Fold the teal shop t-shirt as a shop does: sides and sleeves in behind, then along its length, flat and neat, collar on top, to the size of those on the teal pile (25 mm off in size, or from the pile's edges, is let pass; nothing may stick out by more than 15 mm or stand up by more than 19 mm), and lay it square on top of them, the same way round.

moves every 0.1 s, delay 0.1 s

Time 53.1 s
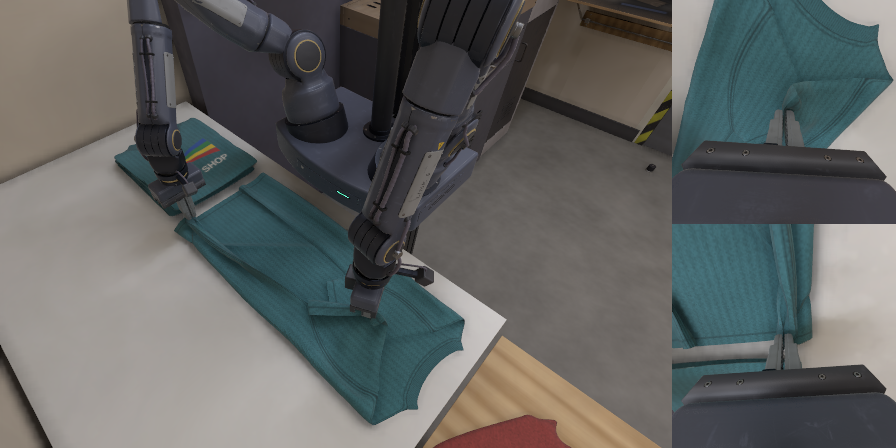C549 R408683415500600501431501427002e411560460 L515676345501600500470500405004e534543361

R503502503 L509507510500497500500
R504502503 L508507509500497500500
R504502503 L508507508
R503502503 L507506507500499500500
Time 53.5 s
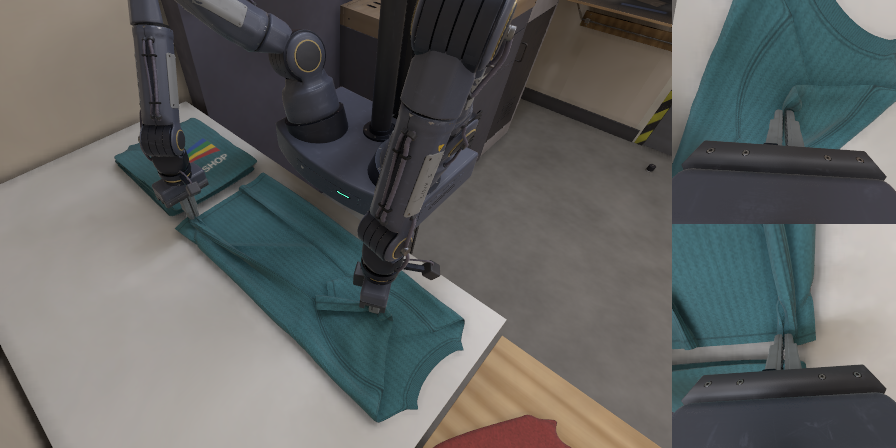C549 R409684417500600501431501427002e411560459 L519679349501600500474500404004e532544360

hold
L502501502
hold
hold
hold
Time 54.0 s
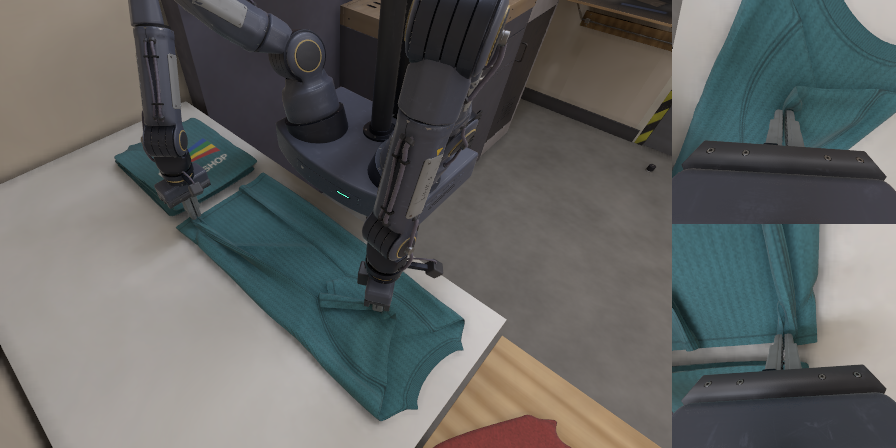C549 R410685417500600501431501427002e411560459 L520681351501600500474501403004e531545359

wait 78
R502500503 L502501501499499500500
R504501504499501500500 L503502503
R505501505 L503503505500499500500
R505502506 L504504505500498500500
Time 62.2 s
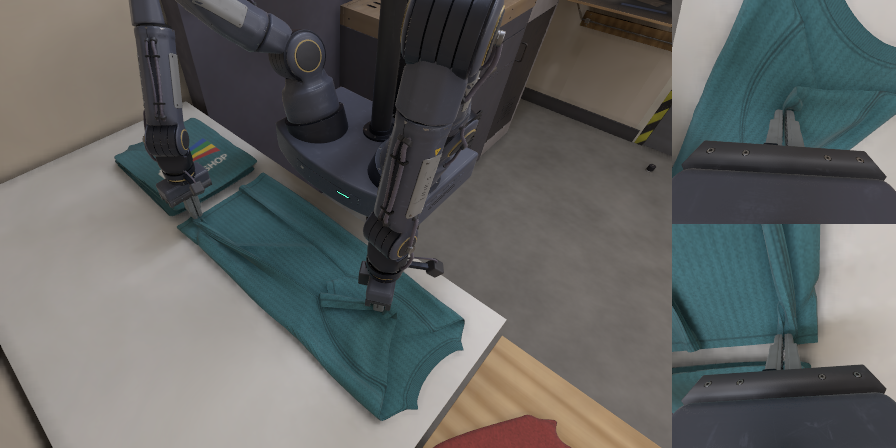C549 R411685418500600500431500428002e412560459 L521682351501600500475500403004e530546359

R506502506 L505505505
R506502506 L505504505500498501500
R506502507 L505504505
R506502506 L505504505500498500500
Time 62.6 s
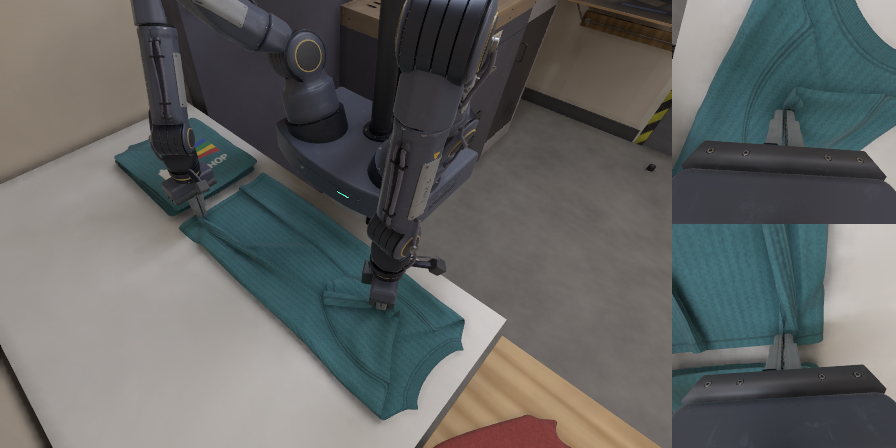C549 R413686420500600500431500428002e412559459 L523684353500600500478500402004e528547358

R505502505 L504504505
R504501504500500500510 L503503504499499500510
R503500503 L503501503499499500508
R503499503499500500522 L502500503500500500521
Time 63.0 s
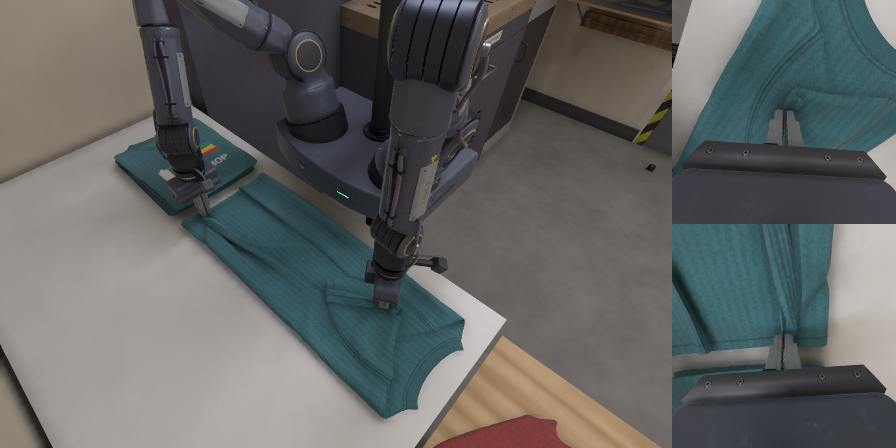C549 R415687422500600500431500428002e413559458 L524686355500600499480499402004e526549357

L501500504
R502499503500500500535 L501500504500500500524
R502499502 L501499503
R502499502500500500521 L501499503500500500537
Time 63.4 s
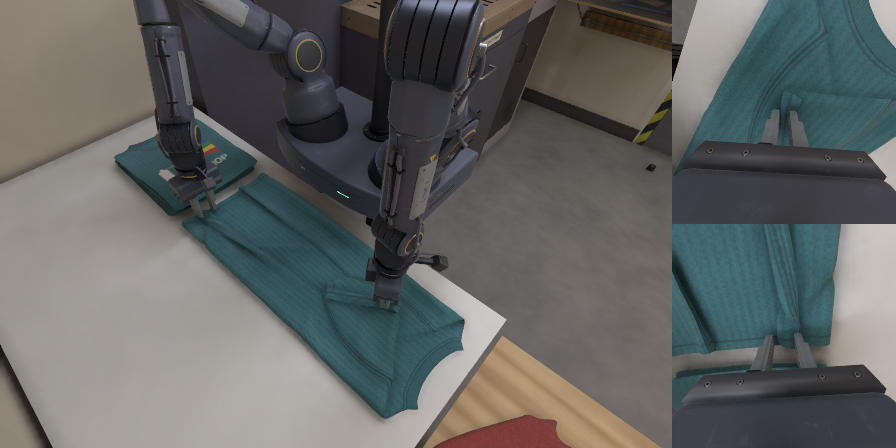C549 R416687423500600500431500428036e413558459 L525686356500600499480500402020e525549357

R502499502 L501499503
R502499503500500500512 L501500503500500500520
R502499502 L501500503
R502499502 L501500503
